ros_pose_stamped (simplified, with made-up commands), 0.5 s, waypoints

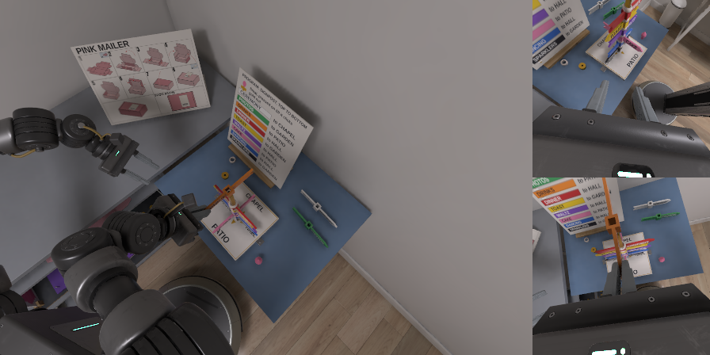R 474 -44 327, 53 -21 -82, -38 -93 0, 5. L 521 187 247, 3 -71 -71, -100 -5 0, 44. Base. Camera 381 -248 961, 36 14 -92, 41 -91 2
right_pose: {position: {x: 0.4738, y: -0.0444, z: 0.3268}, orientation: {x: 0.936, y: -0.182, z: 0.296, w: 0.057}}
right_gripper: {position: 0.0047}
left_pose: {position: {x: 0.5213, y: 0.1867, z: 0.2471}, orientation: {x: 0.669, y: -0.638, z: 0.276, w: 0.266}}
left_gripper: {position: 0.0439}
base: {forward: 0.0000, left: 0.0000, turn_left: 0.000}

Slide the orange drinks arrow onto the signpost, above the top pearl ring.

right_pose: {position: {x: 0.4749, y: -0.0435, z: 0.2785}, orientation: {x: 0.936, y: -0.182, z: 0.296, w: 0.058}}
right_gripper: {position: 0.0000}
left_pose: {position: {x: 0.5216, y: 0.1871, z: 0.2469}, orientation: {x: 0.669, y: -0.638, z: 0.275, w: 0.266}}
base: {forward: 0.0002, left: 0.0000, turn_left: 0.000}
